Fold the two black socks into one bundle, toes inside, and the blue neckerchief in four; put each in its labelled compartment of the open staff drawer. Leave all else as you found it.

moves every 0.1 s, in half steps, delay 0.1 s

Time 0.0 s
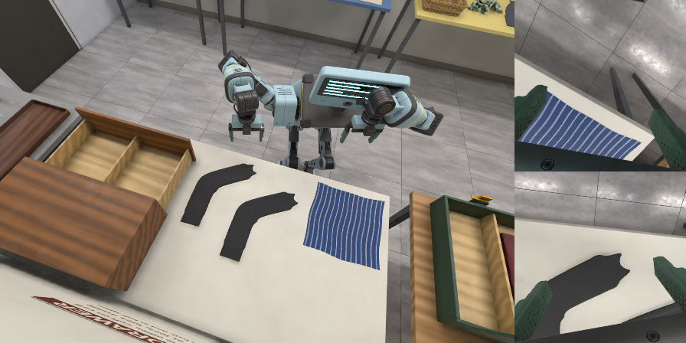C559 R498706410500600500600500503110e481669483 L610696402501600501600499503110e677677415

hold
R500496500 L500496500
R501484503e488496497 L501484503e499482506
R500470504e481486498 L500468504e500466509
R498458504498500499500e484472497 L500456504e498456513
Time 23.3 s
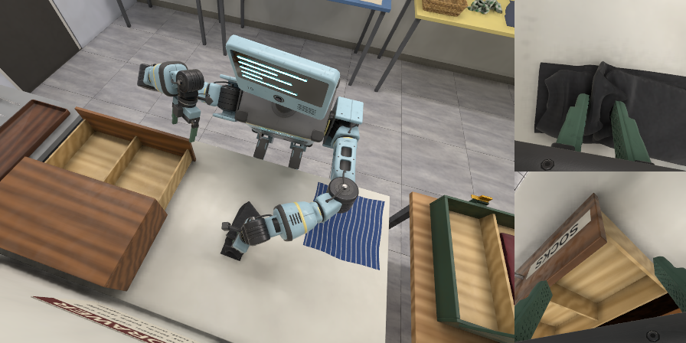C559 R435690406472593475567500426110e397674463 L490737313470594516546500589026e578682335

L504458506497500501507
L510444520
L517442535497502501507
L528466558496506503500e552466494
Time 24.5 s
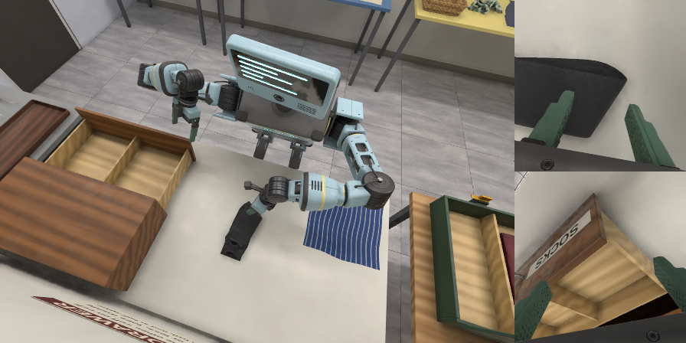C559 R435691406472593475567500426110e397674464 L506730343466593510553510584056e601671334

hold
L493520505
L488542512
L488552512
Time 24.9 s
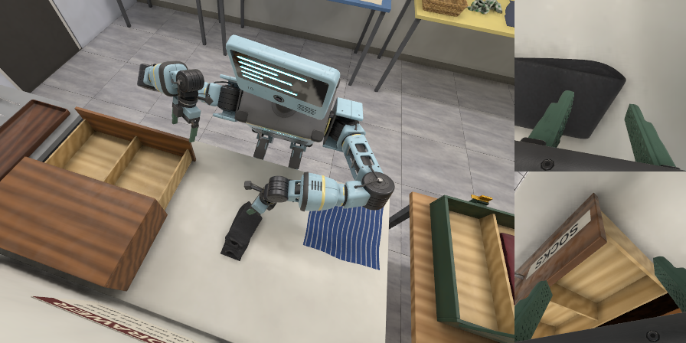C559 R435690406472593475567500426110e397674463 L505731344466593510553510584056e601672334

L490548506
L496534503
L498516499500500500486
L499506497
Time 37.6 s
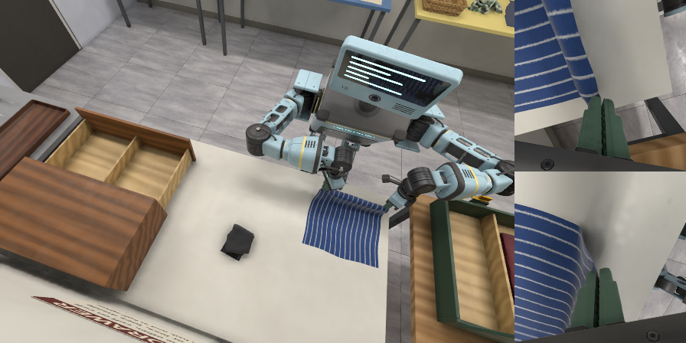C559 R581724362500600498485502599002e510681391 L642725341498600499572502569001e720671348

R468472414500564500500e518476491 L471472413500434500500e456474485
R468488414502564501500e521486488 L473486414500434500500
R469498412501564503500e527490484 L471496413500436500500
R470512415499564502500 L471510413500436500500
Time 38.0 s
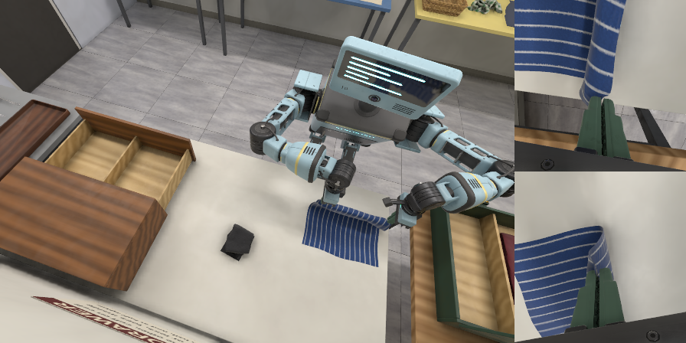C559 R574718343500600500532500595002e514677389 L636719323500600499532501595001e710666344

R470524415499564502500 L471522413500436500500
R471542417500562500500 L472538415500438500500
R471554422500558500500 L473550418500442500500
R477562438500548500500 L478562434500454500500
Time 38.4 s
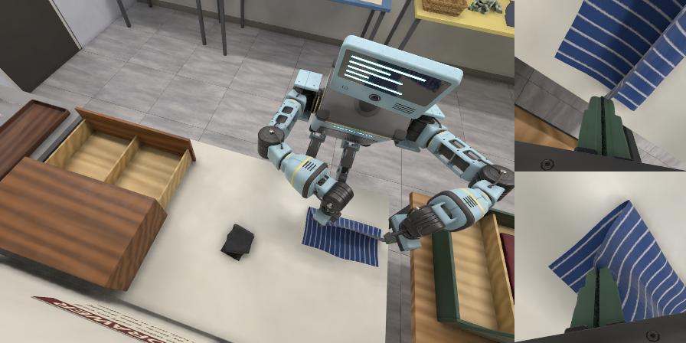C559 R568722325500600500572500570002e521679385 L629722305500600500486500599001e698668340

R484566455499534502500 L484566455500466500500
R490564471499522502500e519526489 L491564469499476502500
R494554480499516502500 L494554480497484501500
R498532490 L496532489
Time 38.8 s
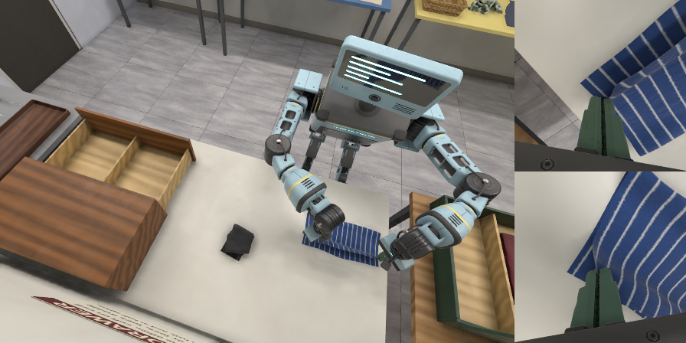C559 R564735314500600501588500548002e527685381 L626736294500600501459499591001e690675336

R499512497
R500500500 L500500500500500500500
hold
hold
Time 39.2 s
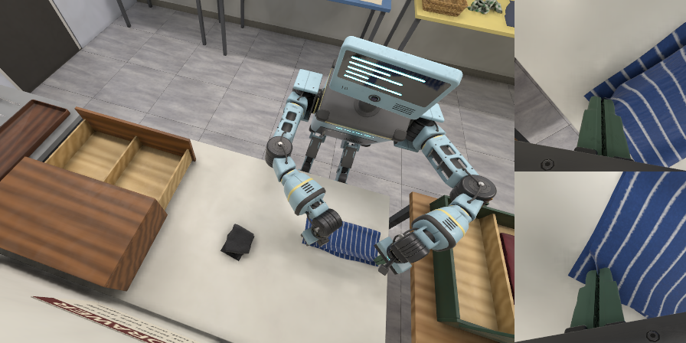C559 R564739313500600500590500544002e528687381 L625740292500600500456500590001e689677336

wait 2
R500500500500502500512 L500500500500500500512
R496500498 L502502496
R493502497500500500519 L503502493500500500516
R487502494 L504502491
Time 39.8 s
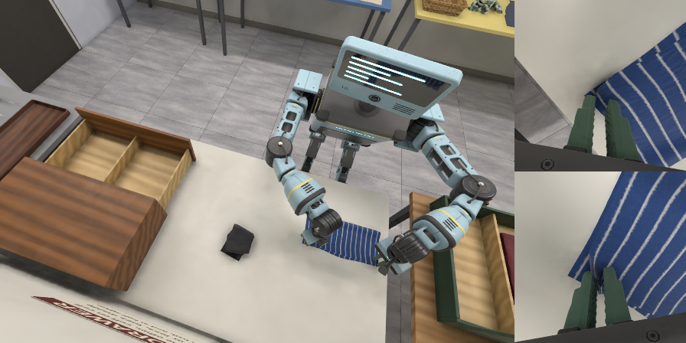C559 R564739313500600500590500544014e528687381 L625740292500600500456500590013e689677336

R482502491 L507502486
R471502486 L512502475
R462498482500500500505 L517498464500500500503
R468472484 L516480466
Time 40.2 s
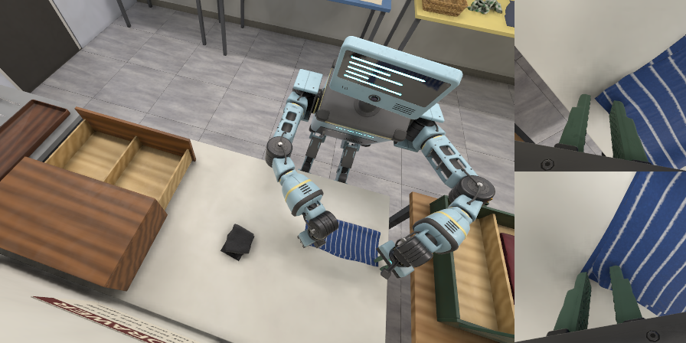C559 R560739311500600500590500544022e528687381 L627740289500600500456500590022e688678336

R485446490498502499511 L514458476500504500510
R523436498495516497500 L515440487500520500500
R561446503490534497512e506468501 L516440494500540500511e506468505
R593466505484548497500e510474498 L521452497498564499500
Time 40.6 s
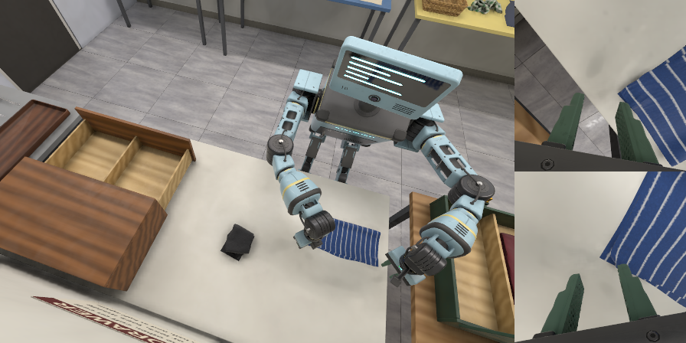C559 R557730308501600498592500540038e529683381 L630732283500600500461500592035e687676336

R610484506481558498513 L528468498498580499513
R618492508479562497500 L530478497500592500500
R616494507480562499509 L533480496500598500512
R601494506481556502500 L533482496498600499500
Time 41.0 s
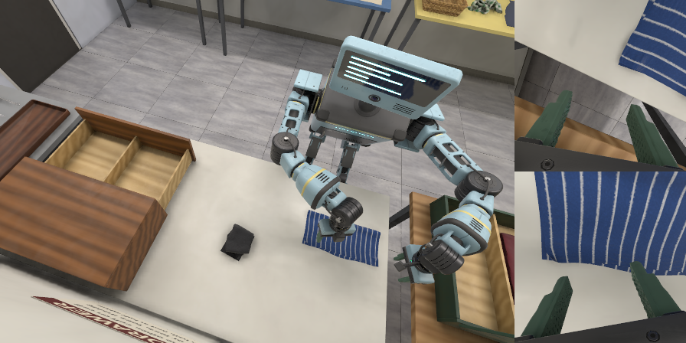C559 R580725310499599485600501501064e533679379 L636724282500600500516500599060e691672337

R581494506486546502500e559482488 L535482497498602499513
R547496505491528500500 L533482496498602499500
L533480496498602499513
R500500500 L532482498501602498500
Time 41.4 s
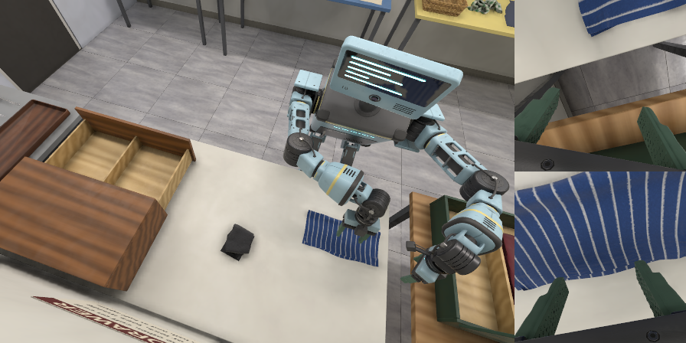C559 R597724311492597476595500468073e545676377 L643720281500600499579501561085e696672338

L532482498501602498512e517494506
R500500500 L533484496498602499500e519490507
L533484496498596499500
L519490498500560500500
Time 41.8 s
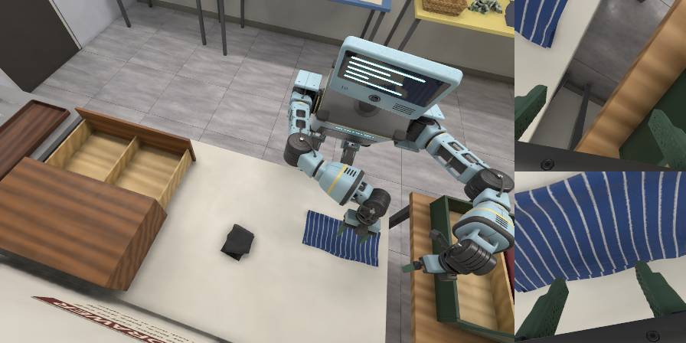C559 R597724311492597475595500468073e545677377 L650716281500600500599500489110e700671339

L505496498500522500500
L500500500
hold
R499504502
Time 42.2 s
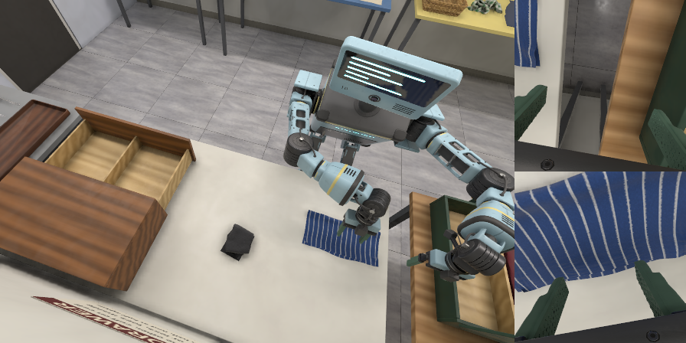C559 R597724311492597475595500468073e545677377 L652715280500600500593500463110e702671340

R497520505
R496538509
R494552513
R493558514
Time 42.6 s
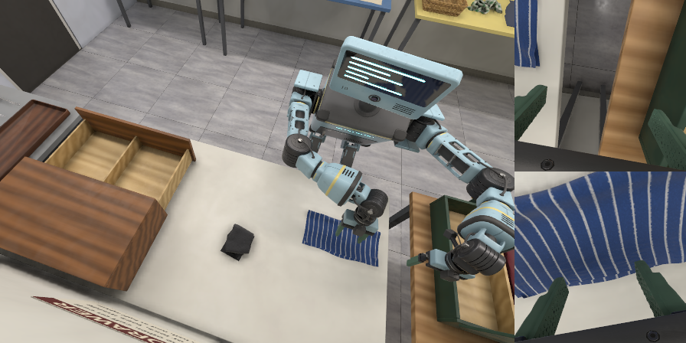C559 R596728312492597475595500468073e543679377 L653715281500600500593500464110e702671340

R495556511
R497546505
R501530503e497508501
R500514500
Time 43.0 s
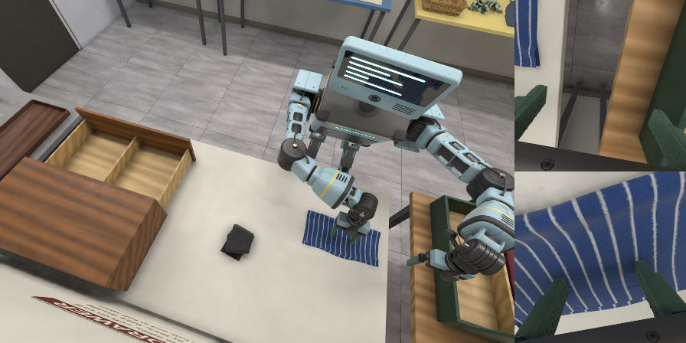C559 R595740315492597476595500468073e540685377 L652715281500600500593500464110e702671340

R500508500500500500490
R500508500500500500490
R500508500500500500490
hold
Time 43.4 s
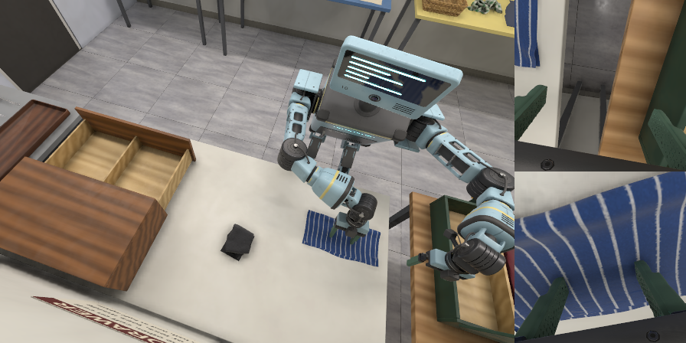C559 R595741315491596475595500468072e540685377 L653715281500600500593500464110e702671340

R500508500501500498490
hold
R502508501500500500490
R502508501500500500490
